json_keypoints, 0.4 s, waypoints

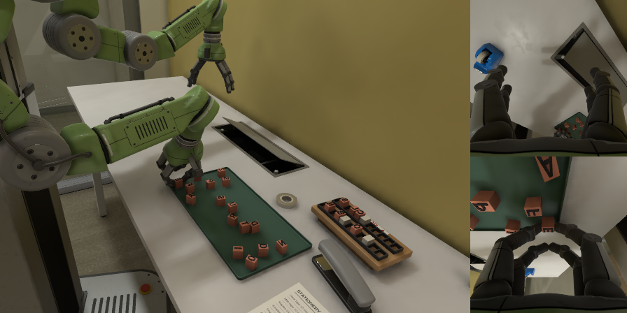R 261 32 38, -17 43 -89, -93 -37 0, 16, tips 18 -16 146, 18 16 146, -18 7 143, -18 -7 143. L 409 421 162, 0 0 -100, 86 -50 0, 126, tips 18 74 147, 18 -74 147, -18 -74 147, -18 74 147. Base. Camera 233 -716 504, 21 85 -48, 98 -21 6
{"right": {"points": [281.4, -19.1, 144.8, 277.6, 38.8, 38.2, 244.5, 25.6, 38.2], "thumb": [18.5, -16.1, 146.2], "index": [18.4, 15.5, 145.9], "middle": [-18.4, 7.2, 143.4], "ring": [-18.4, -7.3, 143.3]}, "left": {"points": [409.4, 421.6, 281.5, 472.5, 384.8, 161.5, 346.1, 458.1, 161.6], "thumb": [18.4, 74.0, 146.6], "index": [18.4, -74.1, 146.5], "middle": [-18.4, -74.1, 146.5], "ring": [-18.4, 74.1, 146.5]}, "base": [0.0, 0.0, 0.000]}

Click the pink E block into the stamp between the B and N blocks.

{"right": {"points": [285.0, -20.9, 180.2, 274.4, 34.4, 73.7, 254.9, 26.6, 73.7], "thumb": [18.5, -9.6, 144.1], "index": [18.4, 6.4, 142.8], "middle": [-18.4, 6.0, 142.8], "ring": [-18.4, -6.1, 142.8]}, "left": {"points": [409.1, 421.5, 281.7, 472.2, 384.8, 161.6, 345.8, 458.1, 161.7]}}
